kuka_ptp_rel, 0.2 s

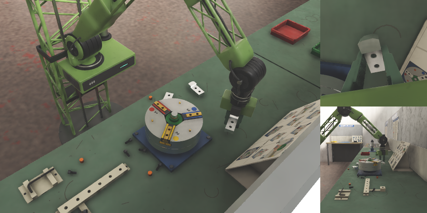R joints -7 37 96 0 47 -105, 877 96 44, 0 0 -100, 93 36 0, 32. Torso joints 567. Base. Camera 1163 -586 838, -48 50 -72, 70 71 2

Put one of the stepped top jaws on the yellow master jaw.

PTP_REL {A1 1.23, A2 -2.34, A3 -0.16, A4 0.00, A5 2.47, A6 -1.67}
GRIP(0.0)
